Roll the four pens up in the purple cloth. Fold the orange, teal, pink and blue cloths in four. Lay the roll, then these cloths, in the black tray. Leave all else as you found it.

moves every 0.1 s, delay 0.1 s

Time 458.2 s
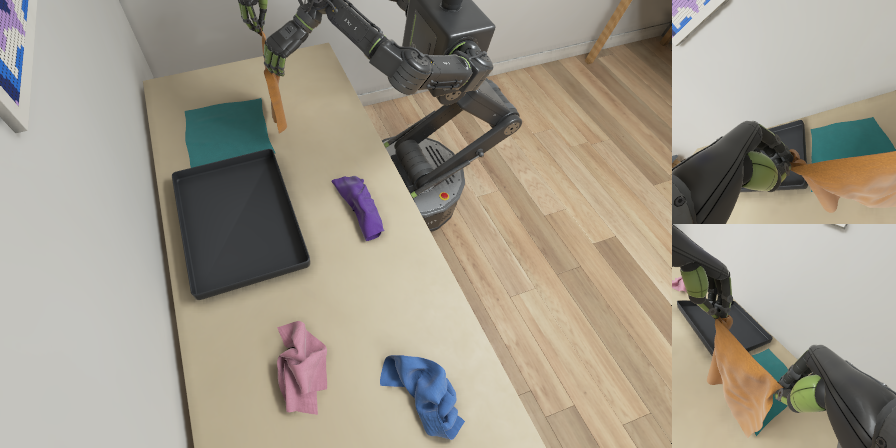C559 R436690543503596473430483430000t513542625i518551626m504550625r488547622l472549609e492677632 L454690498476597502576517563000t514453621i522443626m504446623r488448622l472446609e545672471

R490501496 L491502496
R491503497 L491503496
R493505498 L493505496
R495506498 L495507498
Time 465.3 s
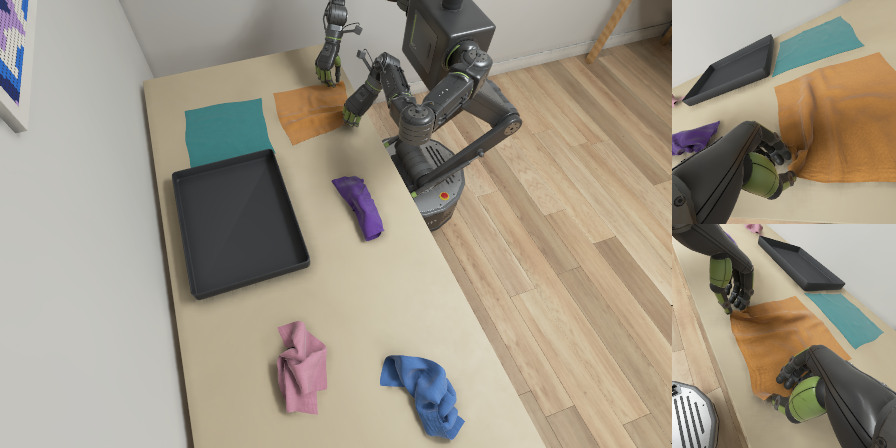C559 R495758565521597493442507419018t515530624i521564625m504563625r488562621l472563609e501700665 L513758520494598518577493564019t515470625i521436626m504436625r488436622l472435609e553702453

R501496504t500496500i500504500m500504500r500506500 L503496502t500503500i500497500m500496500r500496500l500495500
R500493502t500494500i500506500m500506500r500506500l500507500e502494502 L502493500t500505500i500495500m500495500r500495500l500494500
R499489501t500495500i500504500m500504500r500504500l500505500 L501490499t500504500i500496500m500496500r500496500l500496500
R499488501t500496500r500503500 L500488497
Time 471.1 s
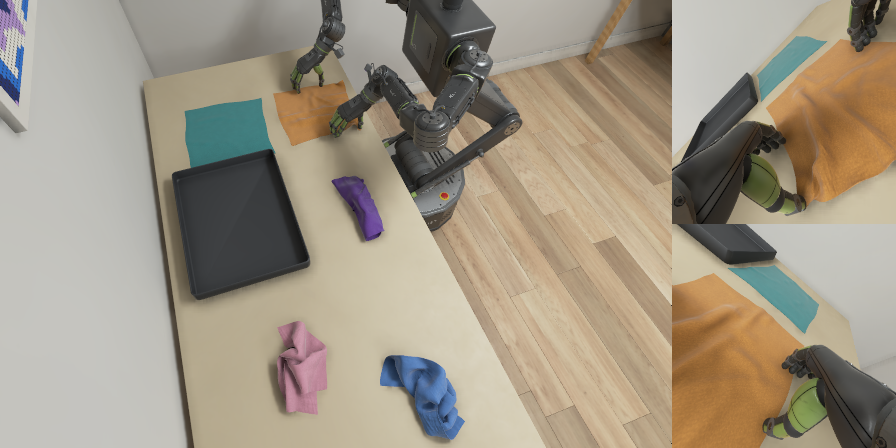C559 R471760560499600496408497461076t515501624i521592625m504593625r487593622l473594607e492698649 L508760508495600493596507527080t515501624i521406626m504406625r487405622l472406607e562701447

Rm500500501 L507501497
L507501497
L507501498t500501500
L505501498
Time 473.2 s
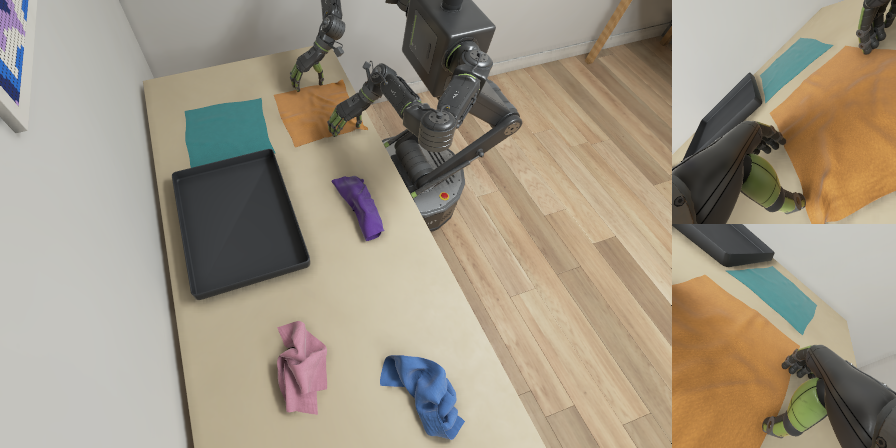C559 R470757560499600496407497463076t515502624i521592625m504592626r487593622l473594607e492697648 L505756505496600496596505528077t515499625i521407626m504407625r487407622l473405607e565699445

R501498499500501500500 L484499499502499500500i500501500m500501500
R501498499500501500500 L484499499503500500500
R501498499500502500500 L484499498503500500500
L485499498503499499500e495498503
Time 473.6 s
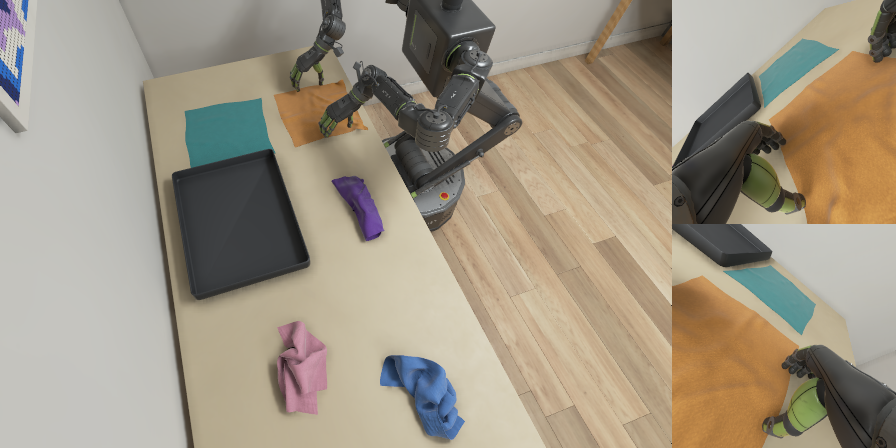C559 R471757559499600496406498465076t515501624i521592625m504592626r487593622l473594607e492696647 L498756505496600500596504529076t515499624i521408626m504407625r487407622l473405607e564700446

R500498500500501500500 L488499499e494497504
R500499500 L492499499501499500500
L497499500
hold
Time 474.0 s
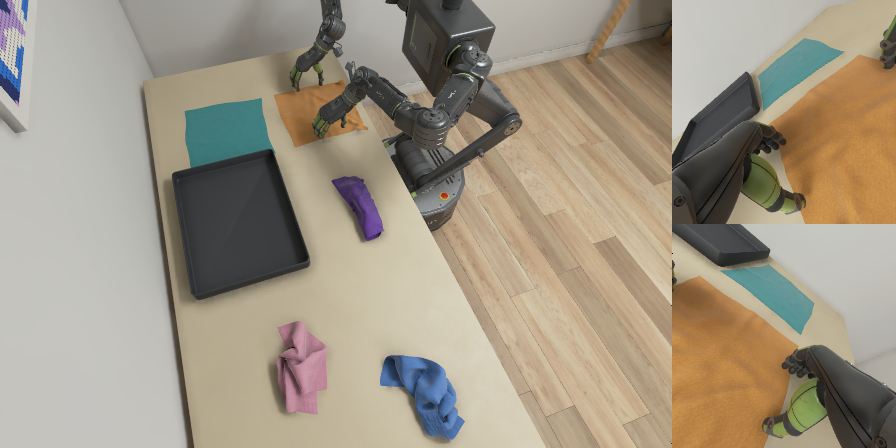C559 R470757559499600496406498466076t515501624i521592625m504592626r487593622l473594607e492696647 L493756504497600503595502531076t515499624i521408626m504408625r487407622l473405607e562699447

hold
R501500500 L500501500
R501501500 L499503500
R501502499 L498505500
R501503499 L498507500
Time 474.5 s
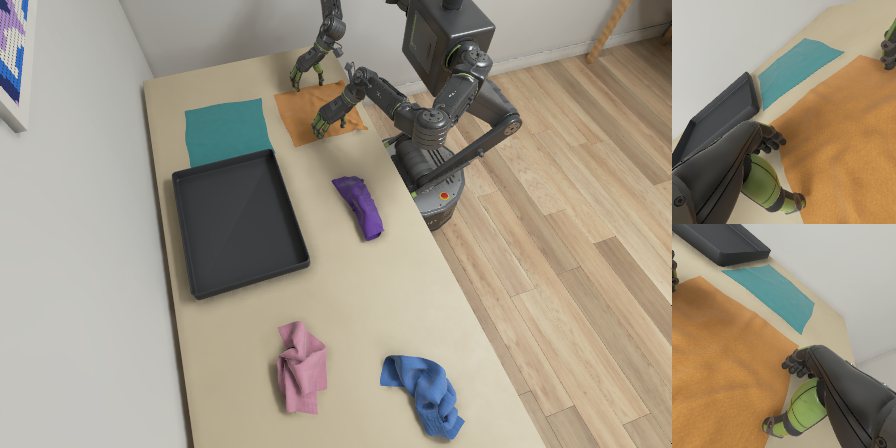C559 R471757559499600496406498466076t515501624i521592625m504592626r487593622l473594607e492696647 L493757504497600503595502531076t515499624i521408626m504408625r487407622l473405607e561700447

R501503500e500497498 L499506500
R501503501e500497498 L500504500
R501503500e499502499 L501503500
R501503500 L501503501
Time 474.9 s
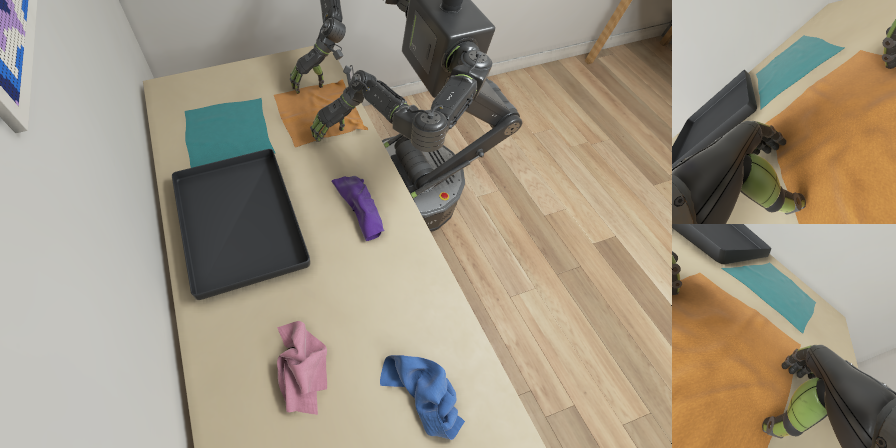C559 R471759559499600496406498466076t515501624i521592625m504592626r487593622l473594607e491696646 L492760504497600503595502531076t515499624i521408626m504408625r487407622l473405607e561701448

R501503500 L501503501
R501503501 L501502500
L501502500
hold
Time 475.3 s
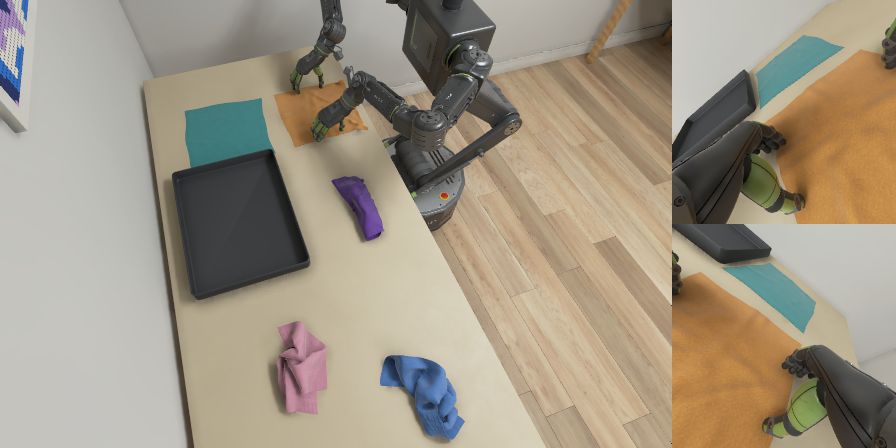C559 R470760558499600495406497466076t515501624i521592625m504592625r487593622l473594607e491697646 L492760504497600503595502531076t515499624i521408626m504408625r487407622l473405607e561701448

hold
Rt500504500i500497500m500499500r500494500l500495502 Lt500496500m500501500r500506500l500505502
Rt500511501i500494501m500497500 Lt501488501i500505501m500503500
R502503501t500517500i500491501m500495500l500495501 Lt501479500i500509501m500505500
Rr500497500l500497500 L501502500t501479500i500509500m500506500r500502500l500502501
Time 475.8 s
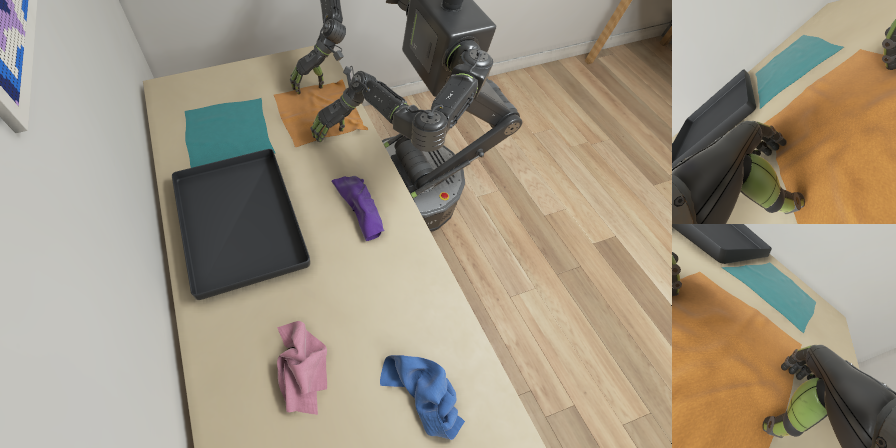C559 R471760559499600496406498466067t515506625i521587626m504590625r487587622l473589609e491697646 L492760504497600503595502530066t515492625i521412626m504410625r487412622l473410609e561701448

Rt501518499i499492500m500494500r500497500l500498500 L501503500t501482498i500508499m500506499r500503500l500503500
Rt501512499i500494499m500494500r500494500l500495500 Li500507498m500507499r500507500l500507500
Rt500507499i500495499m500493500r500492500l500493500 Li500506499m500509500r500511500l500510500
Ri500496499m500492500r500490500l500490500 Lt500499500r500511500l500509500
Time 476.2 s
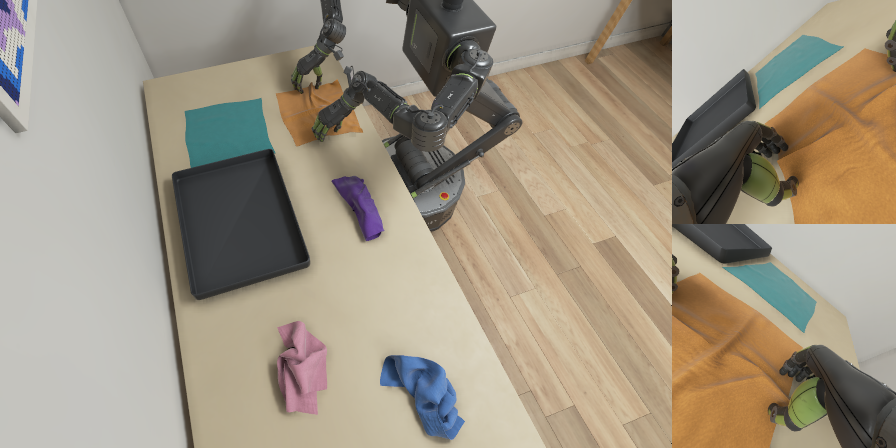C559 R471760559499600496406498466046t516520624i521579626m504585625r487583622l473584609e491697646 L492761504497600503595502531042t516476623i521421625m504417625r487417622l473416609e561701448

Rt499500500i500497500m500493500r500492500l500493500 Lt500502500m500505500r500508500l500507500
Rt500499500r500494500l500495500 Lt500502501i500501500m500504500r500505500l500505500
Rt500498500i500500501m500498500r500498500l500499500 Lt500504501m500501500r500502500l500502500
R502503501t500493501i500505500m500503500r500505500l500503501 L502502500t499509502i500496501m500497501r500495500l500495501
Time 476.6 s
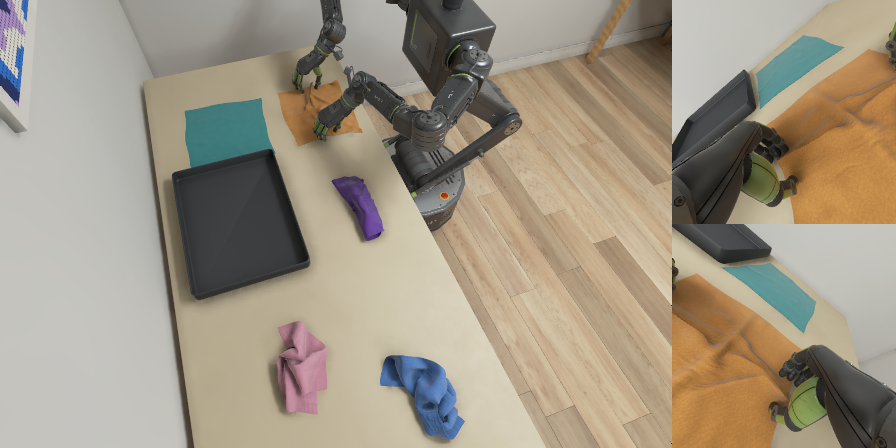C559 R471760558499600495406497466040t515521624i521575625m504578625r487573622l473575609e491697646 L492761504497600503595502531037t516476623i521424625m504424625r487427622l473425609e561702448

Rt500488501i500509500m500507501r500512500l500511500 Lt499515501i500491500m500491500r500488500l500491501
Rt500487501i500510500m500508501r500513500l500512500 Lt499516501i500490500m500491500r500487500l500490500
Rt500486501m500508501 Lt500516500m500493500
Rt499489500m500506500 Lt500513500l500495499
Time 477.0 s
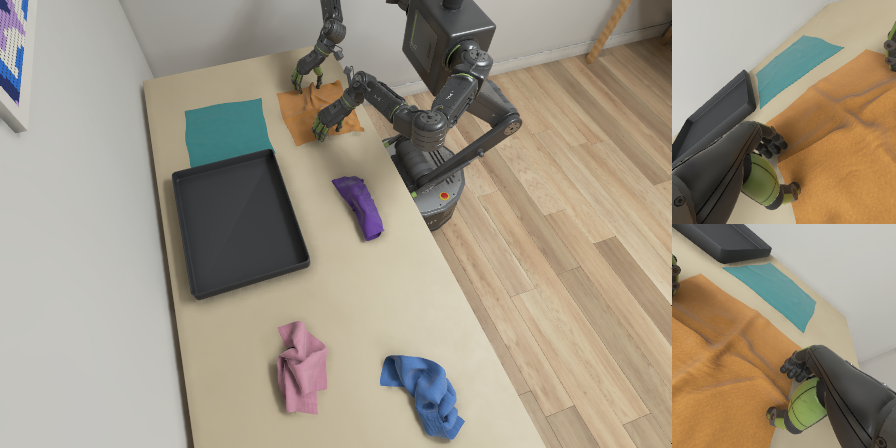C559 R471760558499600495406498466056t515513624i521585626m504583625r487585622l473588610e491697646 L492760504497600503595502531055t515486624i521415625m504415625r487415622l473415610e561701448

Rt499491500m500505500 Lt501511500
Lt501508500
Rt500504500m500499500r500495500l500495500 Lt501500500i500501500r500505500l500504500
R502503501t501514500i500496500m500496500 L502503501t500490500i500504500m500502500r500506500l500506500
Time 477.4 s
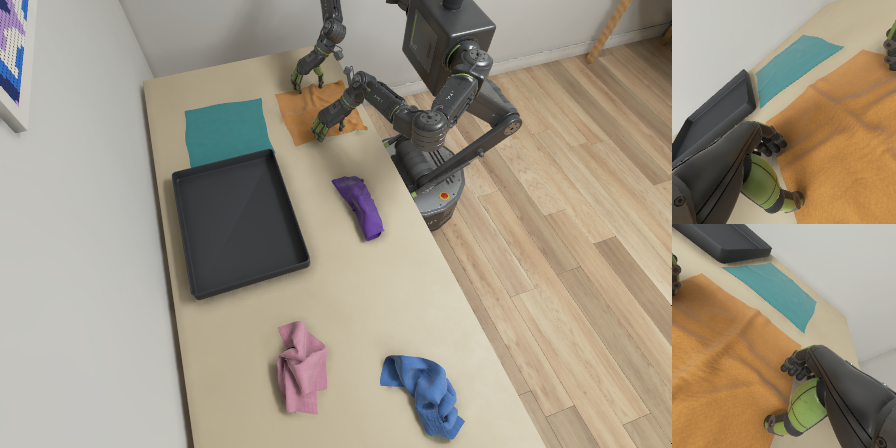C559 R471760558499600496406498466068t515504624i521586626m504588625r487587622l473588609e491697646 L492761504497600503595502531068t515497624i521414625m504414625r487414622l472411609e561701448

Rt501522499i500492500m500494500 Lt501481499i500507500m500504500
Rt502523498i500491500m500494500 Lt501474498i500510500m500506500
Rt501520497i500491499m500493500r500496500l500497500 L501503500t502477497i500510499m500506499r500502500l500502500
R500503501t501510498i500493499m500492500r500492500l500493500 Lt501487498i500508499m500507499r500506500l500505500
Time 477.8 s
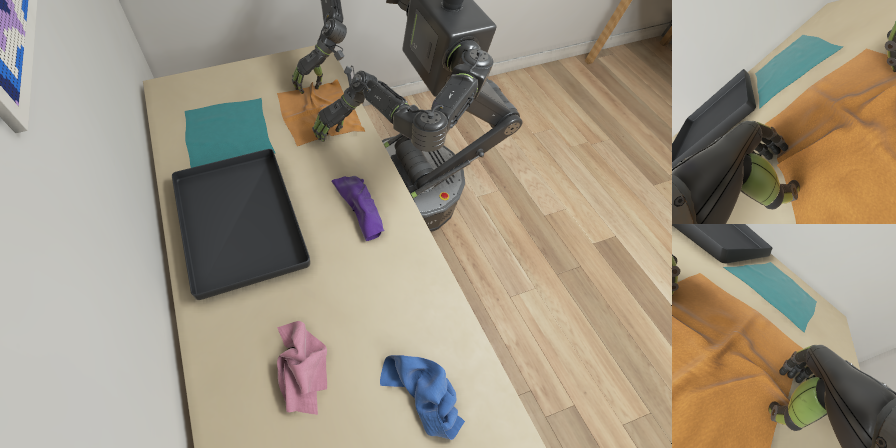C559 R471760559499600496406498466037t516527623i521577626m504582625r487581622l473583609e491697646 L492761505497600503595502531037t516474623i521424625m504419625r487420622l472418609e561702448

Rt500502500m500492500r500491500l500491500 Lt500497500m500507500r500508500l500508500
Rt499497501m500494500r500492500l500492500 Lt499503502r500508500l500507500
Rt499496501r500494500l500494500 Lt499504502i500501501r500506500l500506500
Rt499496501m500498501 Lt499505502
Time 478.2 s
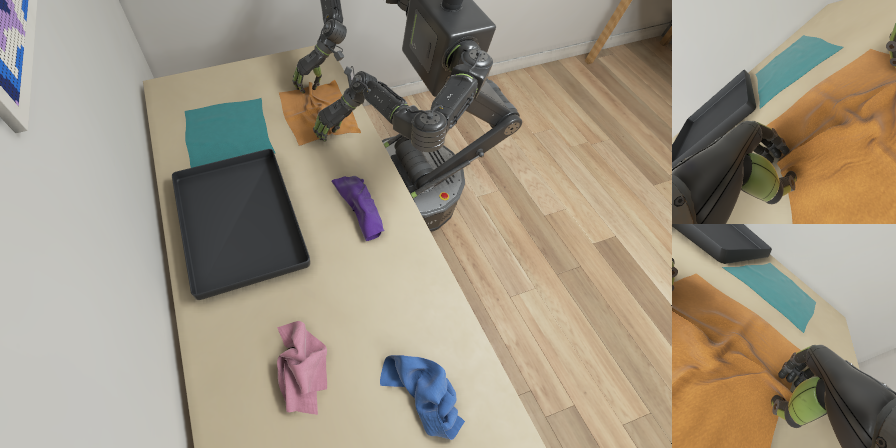C559 R471760559498600495406497466029t516530623i521573625m504574624r487572622l473574609e491697646 L492761505497600503595502531028t516470622i521428624m504425624r487428622l472425609e561702448

R502502501t499493501i500502500m500500501r500501500l499501500 Lt499508502i500498501m500499501r500499500l500499500
Rt499488502i500505501m500504501r500507500l499507500 L503502500t499512501i500494500m500496500r500493500l500493500
Rt500486502i500507501m500507501r500511500l500510500 Lt500515501i500492500m500495500r500490500l500491500
R502503501t500487501i500506500l500509500 Lt500515501m500495500l500492500
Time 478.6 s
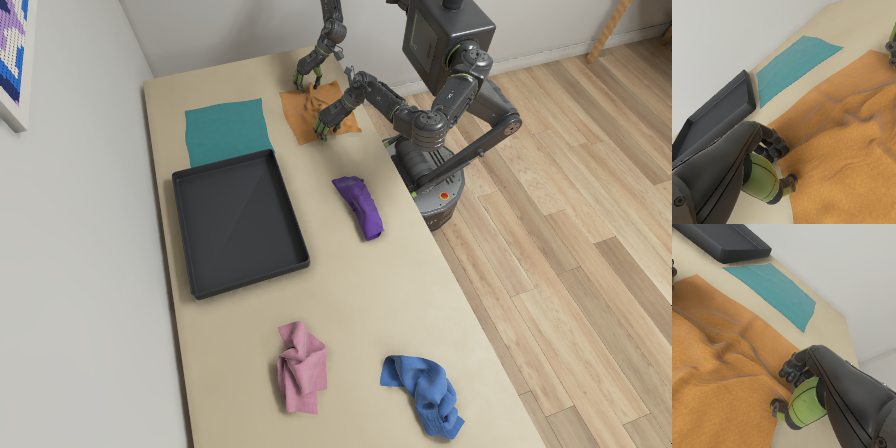C559 R471760559499600495406497466036t515524623i521576625m504575625r487574622l472576610e491697646 L492761505497600503595502531036t515475623i521425625m504423625r487426622l472423609e561702448

Rt500487501m500506501 Lt500513501
Rt500488500m500504500 Lt500512501
Rt500490500 Lt500510500r500499500
Rt500494500i500498500m500501500r500498500l500498500 Lt500502500r500504500l500504500
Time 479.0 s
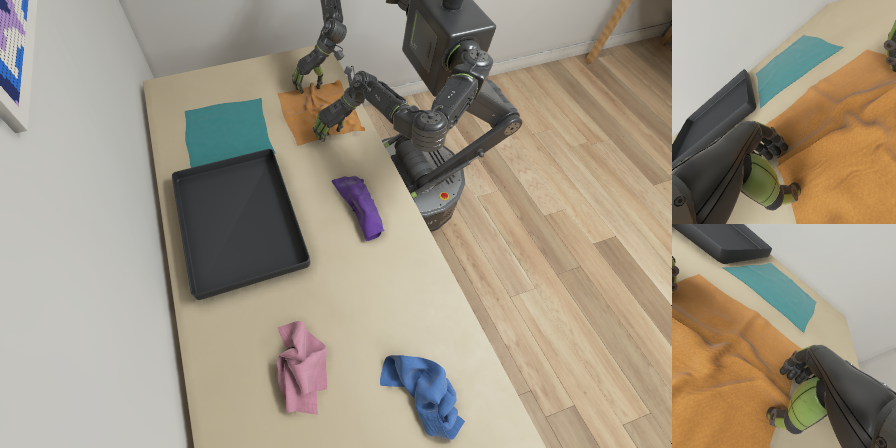C559 R471760559499600495406498466052t515513624i521580625m504581625r487581622l472583610e491697646 L492760505497600503595502531051t515486624i521420625m504420625r487420622l472417609e561701448

Rt500505500r500494500l500494500 Lt500492500i500503500m500501500r500505500l500506500
R502503501t500514499i500495500m500497500 Lt501485499i500506500m500502500
Rt501521498i500492500m500495500 Lt501479497i500509499m500504499
R501504501t501522497i500491499m500494500r500499500 L501503500t502480497i500508499m500505500r500502500
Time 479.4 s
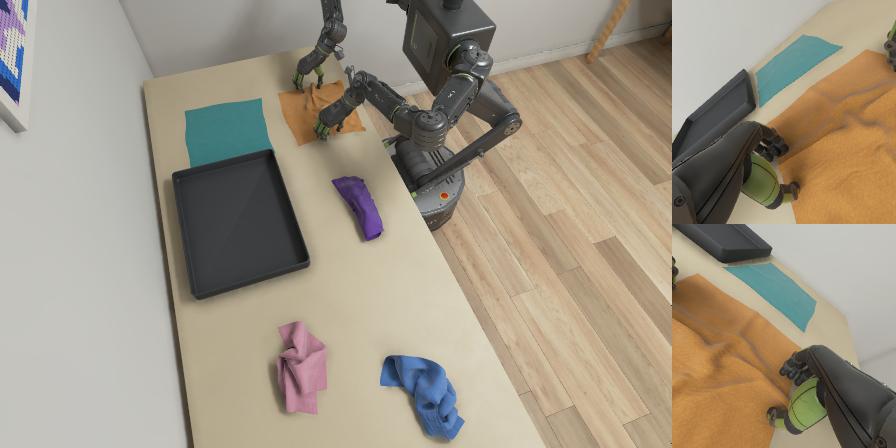C559 R472760559499600496406498466040t515522623i521575625m504579625r487575622l472577610e491697646 L493761505497600503595502531038t515476623i521426625m504421625r487424622l472423609e561702448

R501503501t501516497i500492499m500494500r500497500l500497500 Lt501488498i500506499m500505500r500504500l500503500
Rt500506499m500494500r500495500l500494500 Lt500498501i500503500r500505500l500505500
Rt500498501i500498500r500494500l500494500 Lt499503501m500503500r500505500l500506500
Rt499495502r500495500l500495500 Lt499505502m500502501r500505500l500505500
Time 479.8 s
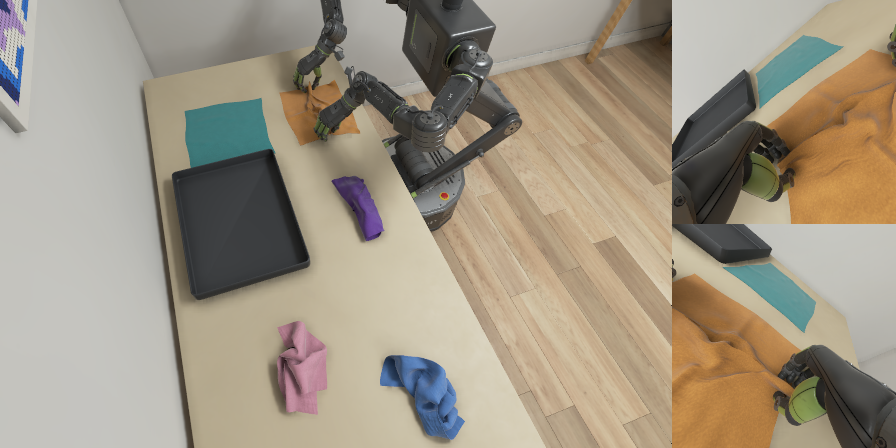C559 R471760559498600495406497466020t516535621i521568624m504572624r487571622l472572610e491697646 L493761505497600502595502531023t516466622i521431625m504426624r487429622l472428609e561702448

Rt499495502i500501501m500498501r500496500l500497500 Lm500502501
Rt499494502i500502501m500500501r500499500l500500499 Lt500506502i500499501m500501501r500500499l500500499
R503502501t499490502i500504501m500502501r500504500l500504500 L503502500t500510502i500496501m500499501r500495500l500496500
Rt499487502i500505500m500503501r500507500l500507500 Lt500512501i500495500m500498500r500493500l500493500
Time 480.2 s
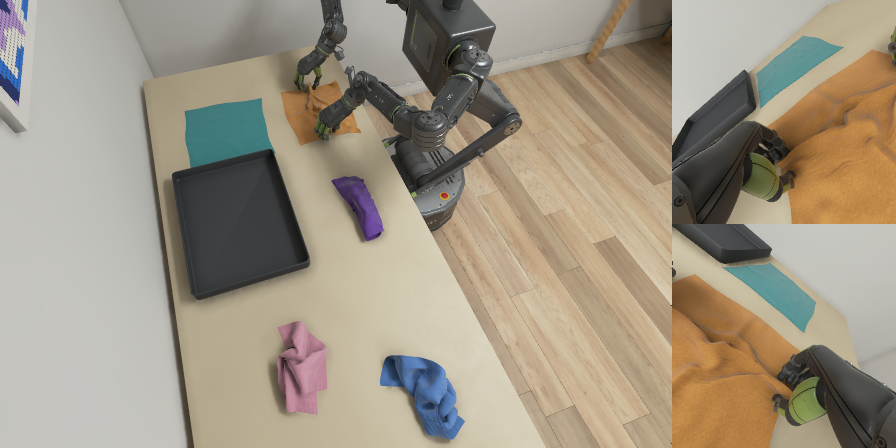C559 R471760559498600495406497466023t516532623i521569625m504571624r487568622l472570609e491697646 L493761505497600502595503531025t516469623i521430625m504428625r487432621l472430609e561702448

R502503501t500487501i500505500l500506500 Lt499512501i500496500m500498500
Rt500488501m500503501r500504500 Lt499511501m500498500
Rt500489501 Lt499510501
Rt500490501m499503501 Lt500510501
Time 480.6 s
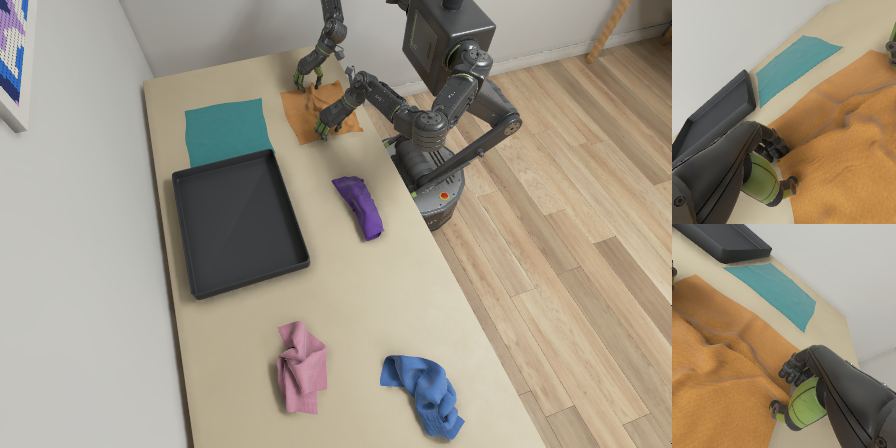C559 R472760559499600495406497466037t515521624i521574625m504573625r487575622l472577609e491697646 L493760505497600503595502531037t515478624i521426625m504426625r487426622l472423609e561702448

Lt500509501
Rt500502500i500498500m499500500r500494500l500494500 Lt500499500i500502500r500505500l500505500
R502504502t501511499i500495500m500497500 Lt501489499i500505499m500502500
Rt501519497i500491499m501495499 L502503501t502481496i500509498m500504499
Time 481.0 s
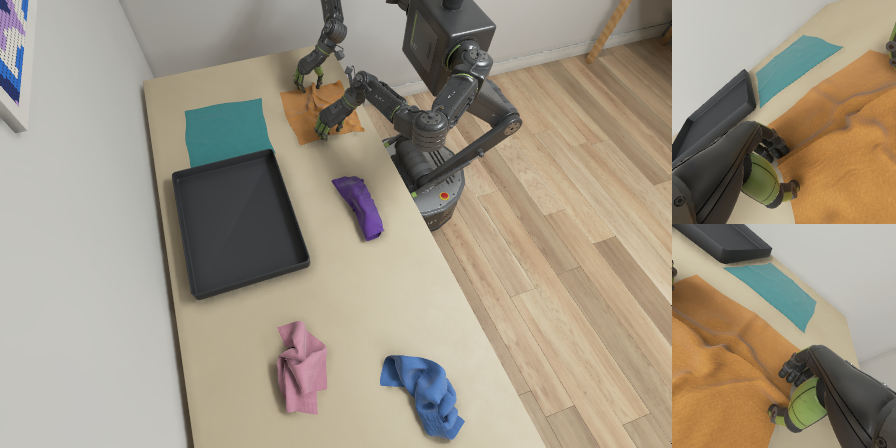C559 R472760559499600495406498466038t515520624i521572625m503574625r487571622l472572609e491697646 L493760505497600503595502531038t515480624i521428625m504426625r487429622l472427609e561702448

Rt501521496i500491498m501495499 Lt502480496i500509498m500505499
Rt501515496i500492498m500495499r500497500l500497500 Lt501485496i500507499m500505499r500502500l500502500
R502502501t500505499i500496499m500496500r500496500l500496500 Lt500494499m500504500r500503500l500503500
Rt500497501i500500501m500498501r500495500l500496500 Lt500501501r500504500l500504500
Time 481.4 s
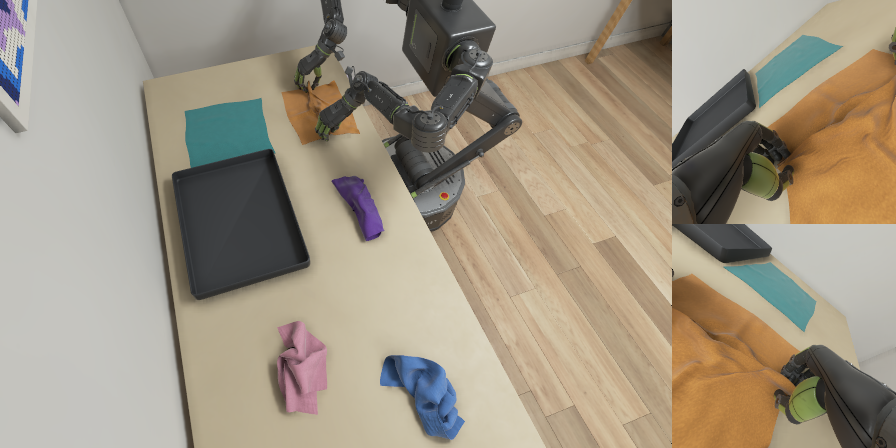C559 R472760559499600495406497466010t517540620i521562623m504567623r487567622l472569609e491697646 L493761505497600503595502531010t516460620i521437623m504432623r487432622l472430609e561702448

Rt499494502i500502501r500496500l500496500 Lt499505503i500500501m500501501r500504500l500504500
Rt499493503r500497500 L502501500t499506502i500499501r500504500l500504500
R502502501t499495502i500502501r500499500 Lt499505502i500498501r500502500l500502500
Rt499494502i500503501r500502500l500502500 L502502500t499507502i500497501m500500501r500499500l500499500
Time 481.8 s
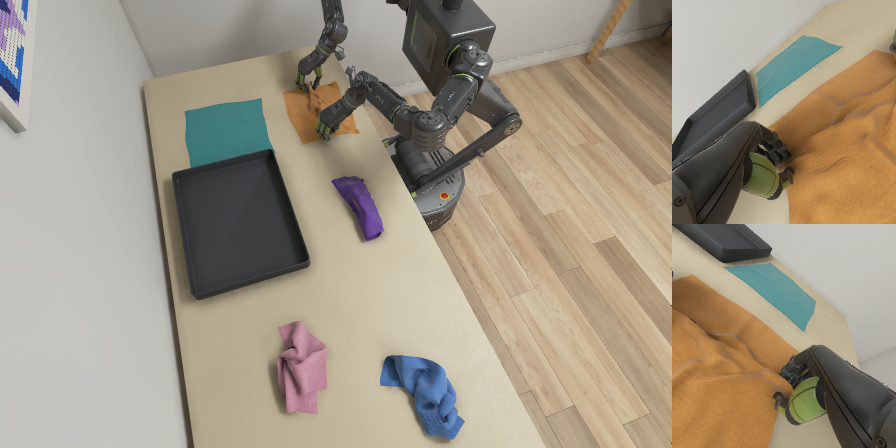C559 R472760559499600495406497466015t516535622i521564624m504566624r487563622l472565609e491697646 L493761505497600503595502531014t516464622i521437624m504433624r487436622l472434609e561702448

Rt499492502i500502501m500500502r500504500l500504500 Lt499507502m500501501r500497500l500497500
Rt499490502i500502501 L503502500t499508502
R503503501t500498501i500499500m500502501r500497500l500497500 Lt500503501i500499500m500499501r500503500l500503500
Rt501507499i500495499m500500499 Lt501494499i500504499m500501500
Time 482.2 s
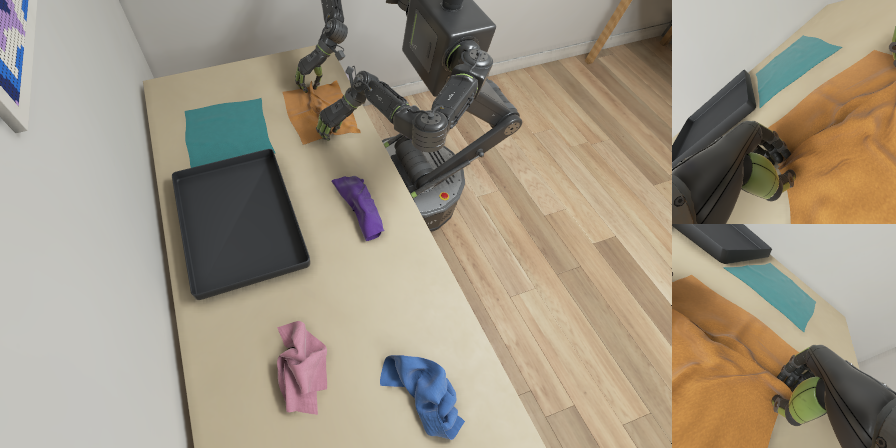C559 R472760559498600495406497466021t515530623i521566626m504566625r487566622l473569609e491697646 L493761505497600503595503530018t515467623i521435625m504434625r487434622l472432609e561702447

Rt501514496i500492497m500498499 Lt501487496i500507498m500502499
Rt501513496i500493498 L502503500t501486496i500508498m500503499
Rt501508498r500499500l500499500 Lt501491497i500505499r500501500
Rt500501500i500499500 Lt500498500i500502500l500501500
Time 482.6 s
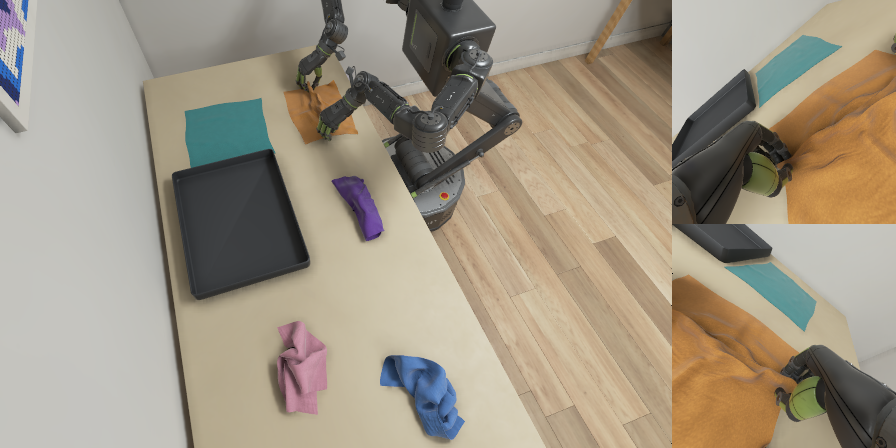C559 R472760559499600495406497466003t516543620i521559623m504564623r487562622l473564609e491697646 L493761505497600503595502531004t516457621i521440623m504436623r487438622l472436609e561702447

Rt500502500i500498500m500499501r500499500l500499500 Lt500497499i500503500m500501501r500501500l500502500
Rt500504499i500497500m500498501r500499500l500498500 Lt501495498i500504499r500501500
R503502502t500506498i500496499r500498500 L502501501t501492497i500505499m500502500r500502500
Rt501508497i500495498m500497500r500498500l500498500 L503501501t501491497i500506499m500502500l500501500
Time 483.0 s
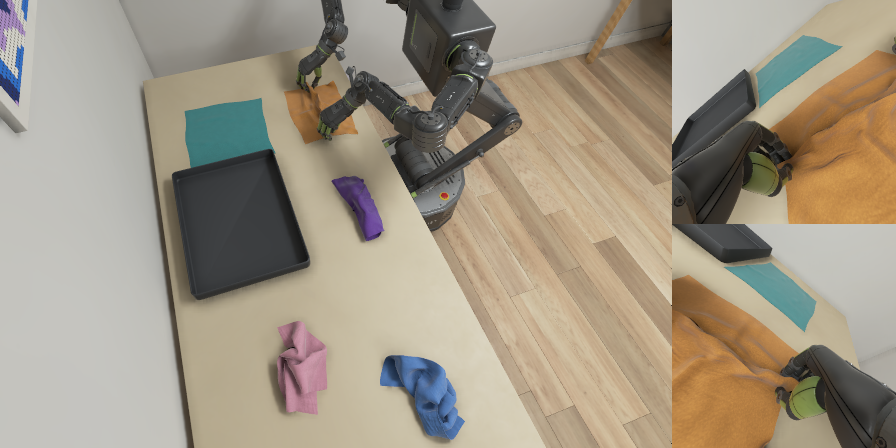C559 R472760559499600495406497466002t516544621i521558624m504562623r487561622l473562609e491697646 L493761505497600503595503531003t516458621i521441624m504437624r487439622l472437609e561702447

Ri499494498r500498500l500498500 Lm500502500
Lt501491497i499507498m500502500r500501500l500502500
Rr500499500 Lt501490496m500503500r500502500
Rt501508497m500499500 L502502500
R502502502i500493498r500499500 Lt501489496i500508498l500501500
L503502500r500501500
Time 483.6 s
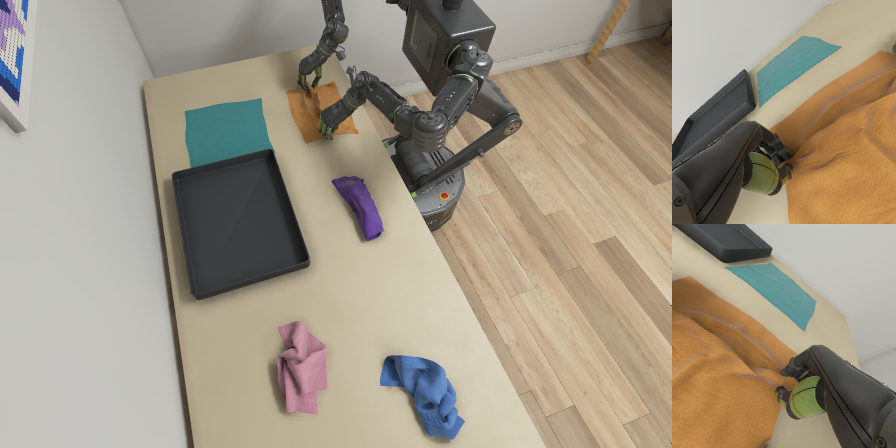C559 R473760559499600495406497466000t516545621i520559624m504560623r488558622l473560609e491697646 L494761505496600503595503531002t516457622i521441624m504440624r487442622l472440609e561702447

R502502501t501508497m500498500l500499500 Ll500501500
R502502501r500499500 Lt501488495i499509497m500503499r500501500l501502500
Ri500492498 Lr500501500
Rt501509497l500499500
hold
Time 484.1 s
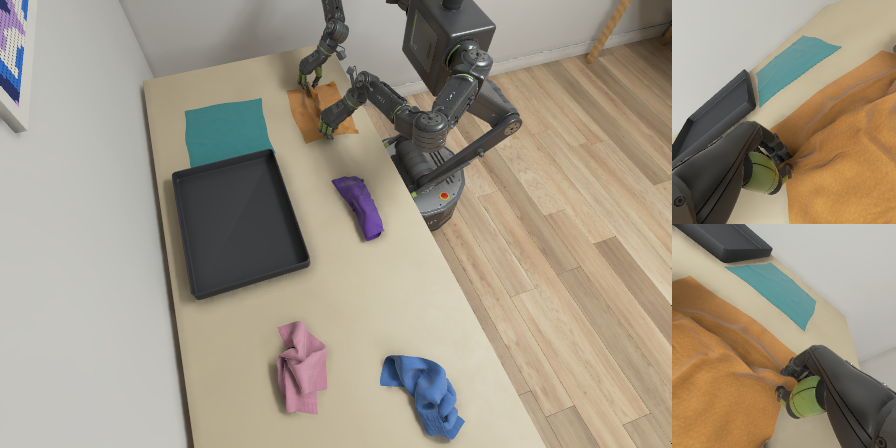C559 R473760559499600495406497466000t516545621i521558624m504559623r488557622l473559609e491697646 L494761505496600503595503531001t516457622i521441625m504440624r487443622l473442609e561702447

Ri499492497m500498500r500499500l500499500
Rt501510496i499491497l500499500 L502502500
Rr500499500
hold
Rr500499500
Rm500498499
R501502501
R501500501 L502500500
R501498501 L502497500
R500494501l500499500 L501493500
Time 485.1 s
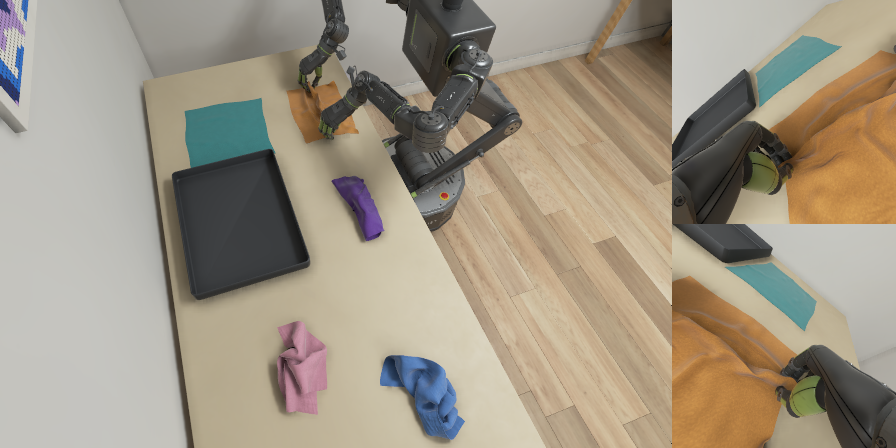C559 R473760559499600496406498466000t516545621i521559625m504558624r488555622l473558609e491697647 L494761505497600503595502531001t516457622i520441625m504441624r487444622l473442609e561702447

R500490501i500490497 L500490500
R499488501 L500488500
R499488500 L500488500
R498485500t501511496m500498500 L498485499
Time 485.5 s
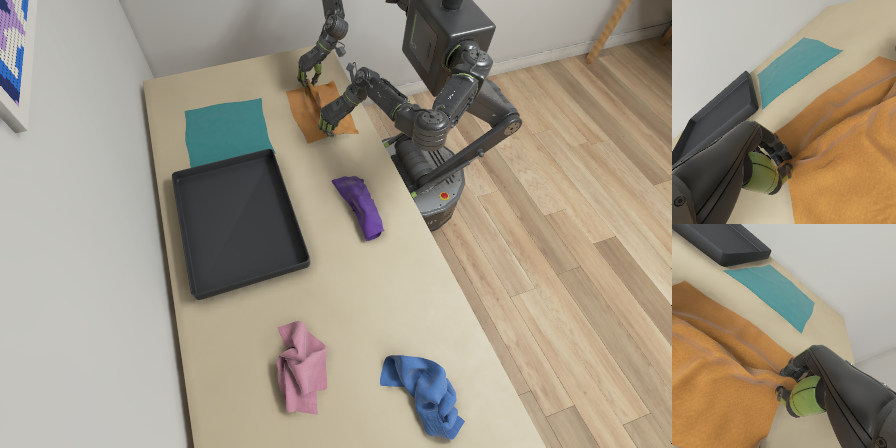C559 R472756559499600496406498466000t516545621i521558625m504558624r488555622l473557609e492695647 L494756505497600503595502531001t516457622i520441625m504441624r487444622l473442609e562700447

R497481499 L497481498500500501500
R495477499500500501500r500499500e502487499 L496477498e502487501
R494476498500500502500i499489496m500497499l500499500e502486499 L495475498500500501500e501486502
R494476498t501511495 L494475497499500502500e501488501
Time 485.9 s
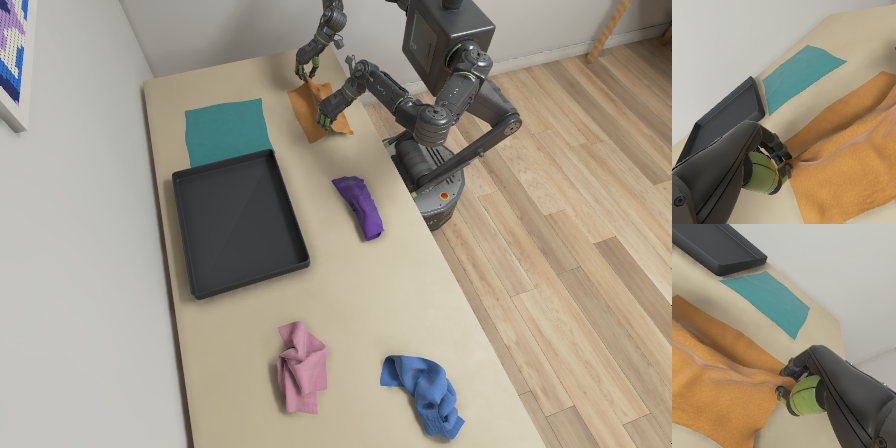C559 R470747559498600496406496466000t516546622i522558625m504558624r488554622l473557609e493690647 L492747504496600503595503531001t516457622i520441625m504441624r487444622l473442609e562695447

R492476497499500501500r500499500 L493476497
R491476497499500502500m500497499 L491476497500500502500
R491477497 L490477496
R489478496500500501500 L489477495499500502500
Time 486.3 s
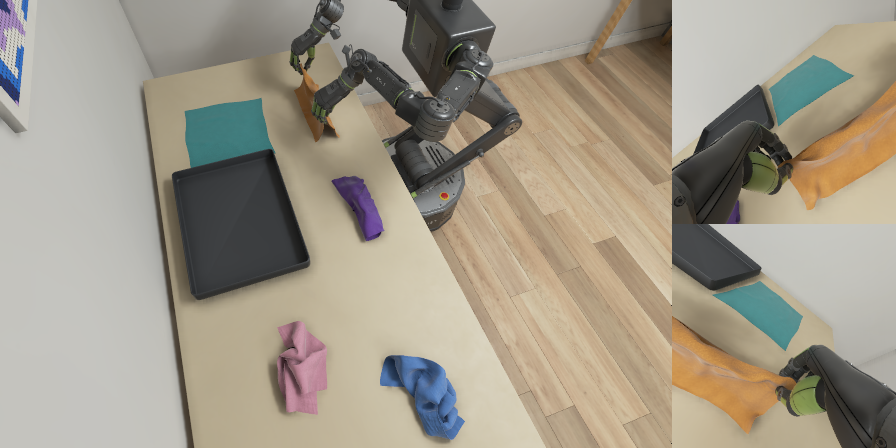C559 R467738558496600495406495466000t515546622i521558625m504558624r488554622l473556609e493687647 L488739503494600502595505531001t516457622i520441625m504441624r487444622l473442609e562692448

R487480495500500502500 L488479495
R486484495 L487483495
R486487495 L486488495
R485490494499500500500 L485491495
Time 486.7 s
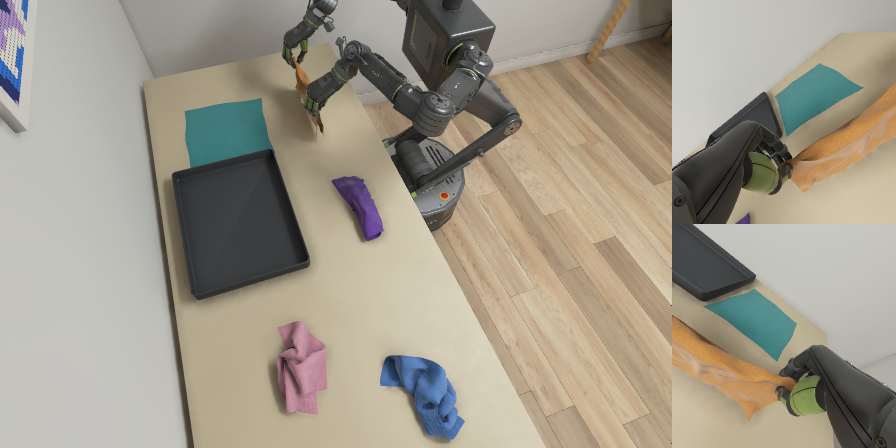C559 R460730555495600495406493466000t515546622i521558625m504558624r488554622l473556609e493684644 L481730500493600501595507531001t516457622i520441625m504441624r487444622l473442609e561688450

R485492494 L485492495e495496504
R485494494 L485493494e494497505
R485494495e499496491 L485494494e494498504
R485495494 L485495494e494500504
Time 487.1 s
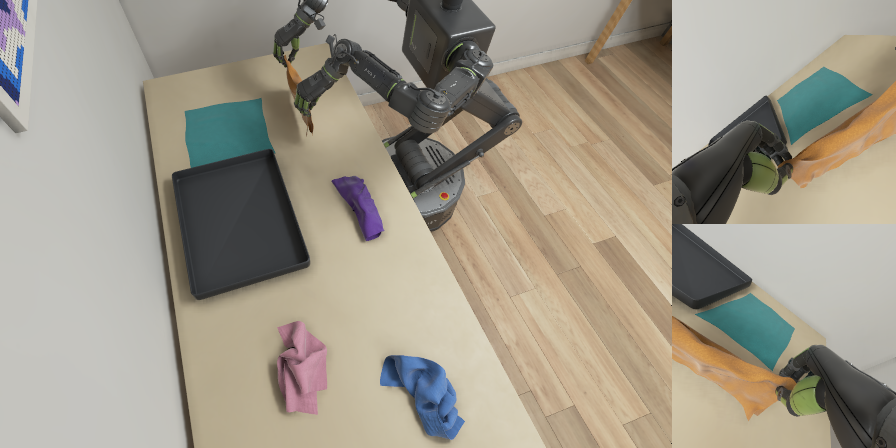C559 R453727553495600494406493466000t515546622i521558625m504558624r488554622l473556609e492683641 L474728498493600501595507531001t516457622i520441625m504441624r487444622l473442609e558687452

R485495494 L485495494e493499505
R487498496 L488497495
R491499497 L491498497500500501500
R496499499 L496499499
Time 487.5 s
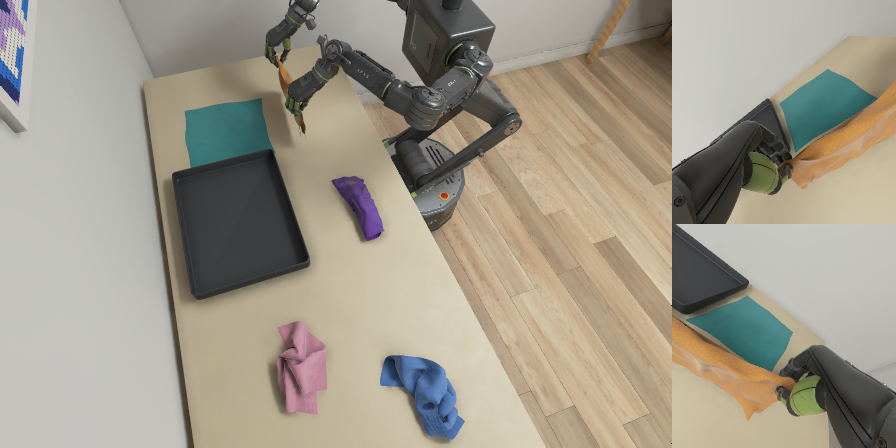C559 R447726551495600494406493466000t515546622i521558625m504558624r488554622l473556609e492683638 L469727496493600501595507531001t516457622i520441625m504441624r487444622l473442609e556687453

hold
hold
hold
hold
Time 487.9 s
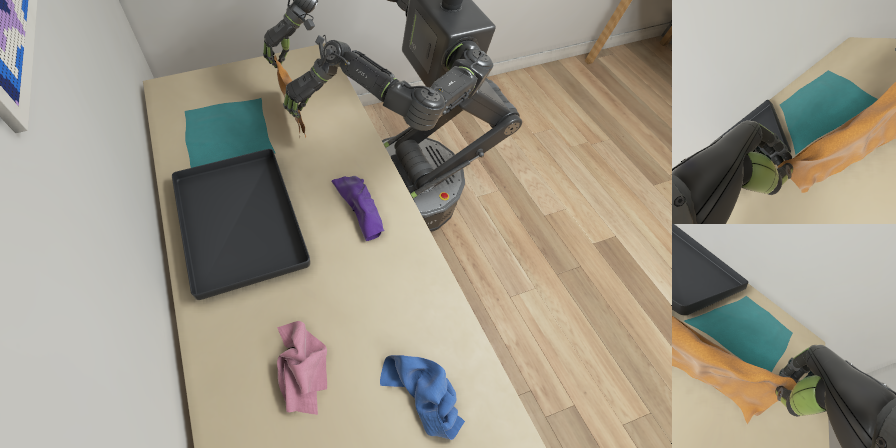C559 R447726551495600494406493466000t515546622i521558625m504558624r488554622l473556609e491683638 L468727495492600501595507530001t516457622i520441625m504441624r487444622l473442609e556687454

R501499500
hold
hold
hold
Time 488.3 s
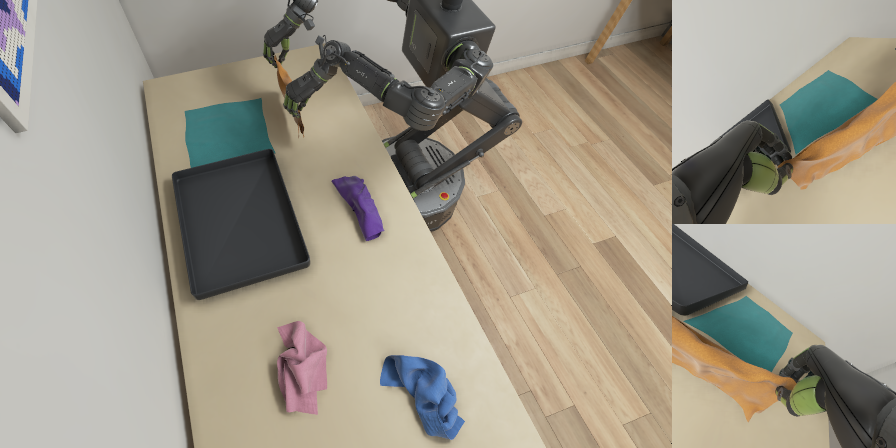C559 R447726550495600494406493466000t515546622i521558625m504558624r488554622l473556609e491683638 L468727495492600501595507530001t516457622i520441625m504441624r487444622l473442609e556687454

hold
hold
hold
hold
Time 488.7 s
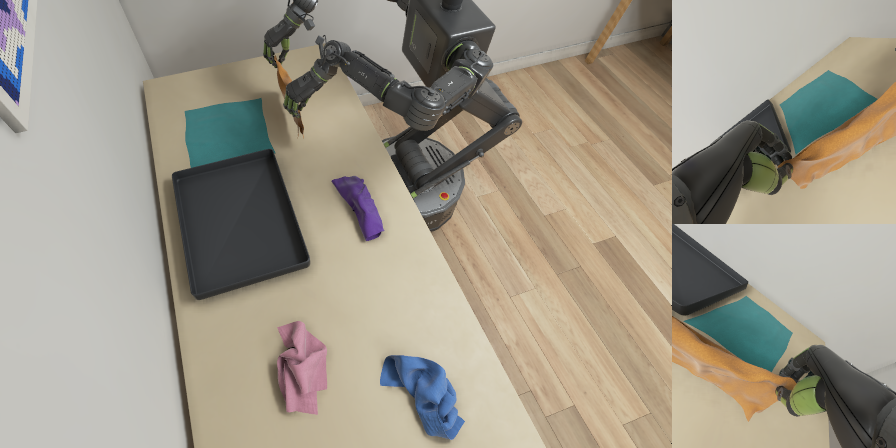C559 R447726550495600494406493466000t515546622i521558625m504558624r488554622l473556609e491683638 L468727495492600501595507530001t516457622i520441625m504441624r487444622l473442609e556687454

hold
hold
hold
hold
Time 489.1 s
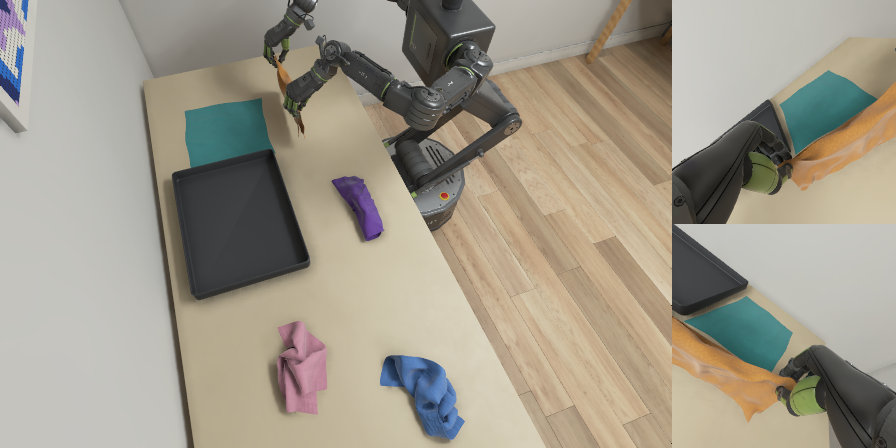C559 R447726550495600494406493466000t515546622i521558625m504558624r488554622l473556609e491683638 L468727495492600501595507530001t516457622i520441625m504441624r487444622l473442609e556687454

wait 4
R501501500 L501502500
R501505500 L501505500
R502509501 L502509501
R502511501 L502511501
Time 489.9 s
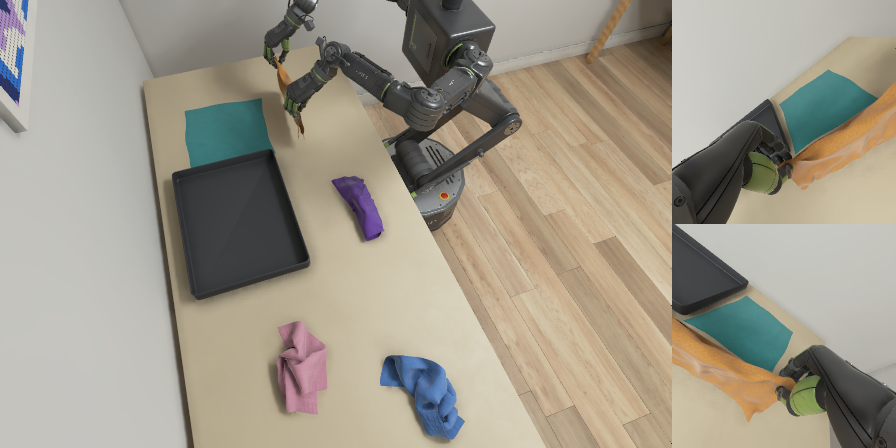C559 R447728550495600494406493466000t515546622i521558625m504558624r488554622l473556609e491684638 L468728495492600501595507531001t516457622i520441625m504441624r487444622l473442609e556688453

R503512501 L503512501
R504512502 L504511501
R507511503 L506511503
R509510503500500501500 L509510504500500501500
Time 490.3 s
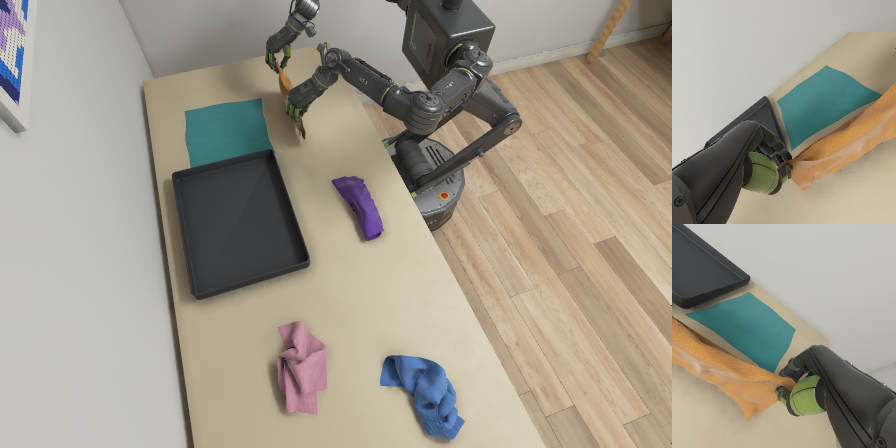C559 R448733551494600494406493466000t515546622i521558625m504558624r488554622l473556609e491687639 L469734496492600501595507530001t516457622i520441625m504441624r487444622l473442609e556691452

R510509504499500502500 L510509504499500502500
R511508504499500502500 L511509503499500502500
R512509504499500503500 L512509504499500502500
R512509504499500503500 L512509504499500503500
